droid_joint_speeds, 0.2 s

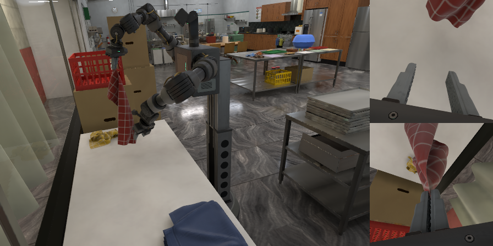R joints 144 -12 -127 79 -72 45 35, 543 -44 1385, 25 -26 -93, 73 68 0, 2. L joints 91 55 -124 121 -22 -11 -101, 471 209 1028, 27 -56 -79, -90 -44 0, 45. Torso joints 894. Base. Camera 553 1417 1604, -26 -88 -40, -95 30 -5

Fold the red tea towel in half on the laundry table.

[-0.18, 0.00, 0.27, -0.14, 0.04, 0.24, 0.27, 1.00, 0.08, 0.06, 0.18, -0.07, -0.65, 0.21, -0.08, 0.59, -0.010, 0.000, 0.000, 0.00]
